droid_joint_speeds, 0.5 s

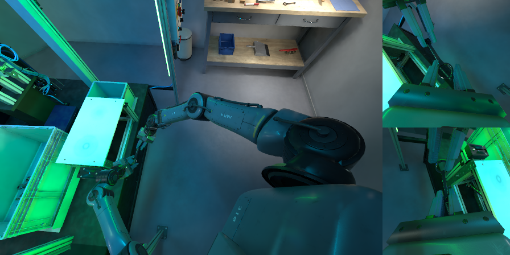R joints 61 15 -130 37 10 36 -149, 599 -84 49, 18 72 -67, 81 28 51, 16. L joints 29 -5 -7 44 -46 -48 109, 569 3 49, 17 -53 -83, -82 39 -41, 39. Torso joints 544. Base. Camera 194 -50 895, 24 -34 -91, -82 -57 0

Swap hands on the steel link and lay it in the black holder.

[0.00, 0.00, 0.00, 0.00, 0.00, 0.00, 0.00, 0.57, 0.00, 0.00, 0.00, 0.00, 0.00, 0.00, 0.00, 0.69, 0.000, 0.000, 0.000, 0.000]
